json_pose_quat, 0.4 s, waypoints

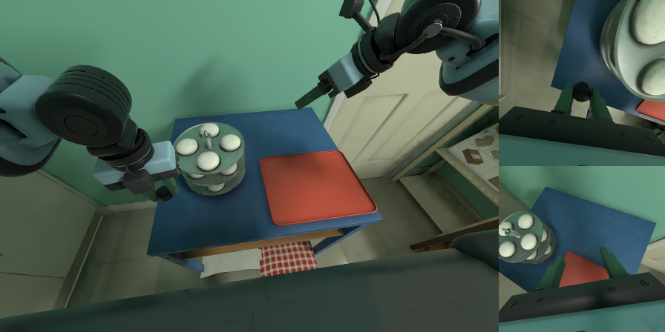R 556 -201 1034, 48 37 -80, 62 -79 1, 66. L 401 150 927, -1 0 -100, 17 -99 0, 32. Base. Camera 206 -10 1247, 60 -8 -79, -13 -99 0
{"right": {"position": [0.556, -0.201, 1.034], "rotation": [0.102, -0.895, -0.311, -0.302], "gripper": 0.066}, "left": {"position": [0.401, 0.150, 0.927], "rotation": [0.000, 0.996, 0.084, -0.003], "gripper": 0.032}, "base": [0.000, 0.000, 0.000]}

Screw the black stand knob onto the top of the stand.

{"left": {"position": [0.467, 0.101, 1.007], "rotation": [-0.004, 0.947, 0.321, -0.001], "gripper": 0.000}}
